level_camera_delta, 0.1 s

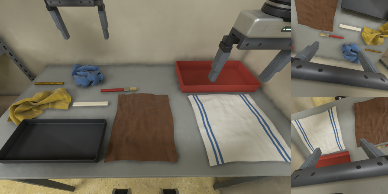R 214 179 223, 0 100 0, -100 0 0, 110. L -178 155 385, 0 100 0, -100 0 0, 110. Base. Head 0 49. Camera 452, 0 75 66, 100 0 0

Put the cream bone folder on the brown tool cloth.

R500519500 L500520500 B500500500 E500501
